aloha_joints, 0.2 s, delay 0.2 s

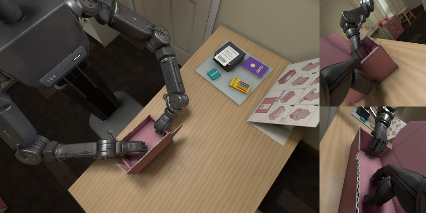R joints 19 25 -49 97 35 -54 -6, 443 -37 795, 0 0 -100, 62 78 0, 35, tips 12 15 104, 18 62 105, 3 64 105, -10 64 102, -23 66 92. L joints 36 35 -59 75 98 -57 -82, 459 109 795, 2 -17 -98, 6 98 -17, 6, tips 13 -29 104, 18 -47 104, 4 -48 103, -10 -49 102, -24 -53 92. Torso joints 793. Base. Camera 656 -3 1669, -30 21 -93, 73 67 -8
[0.620, 0.616, -1.031, 1.317, 1.716, -0.987, -1.423, 0.07, 0.013, -0.029, 0.104, 0.018, -0.047, 0.104, 0.004, -0.048, 0.103, -0.010, -0.049, 0.102, -0.024, -0.053, 0.092, 0.340, 0.443, -0.852, 1.687, 0.609, -0.941, -0.108, 0.44, 0.012, 0.015, 0.104, 0.018, 0.062, 0.105, 0.003, 0.064, 0.105, -0.010, 0.064, 0.102, -0.023, 0.066, 0.092, 0.793, 0.000, 0.000, 0.000]

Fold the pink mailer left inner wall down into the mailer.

[0.619, 0.633, -1.023, 1.346, 1.721, -0.999, -1.392, 0.00, 0.014, -0.044, 0.099, 0.017, -0.043, 0.103, 0.004, -0.047, 0.103, -0.010, -0.047, 0.101, -0.023, -0.052, 0.091, 0.327, 0.441, -0.855, 1.664, 0.610, -0.911, -0.117, 0.43, 0.018, 0.016, 0.104, 0.018, 0.063, 0.105, 0.003, 0.062, 0.105, -0.010, 0.064, 0.102, -0.023, 0.066, 0.092, 0.792, 0.000, 0.000, 0.000]
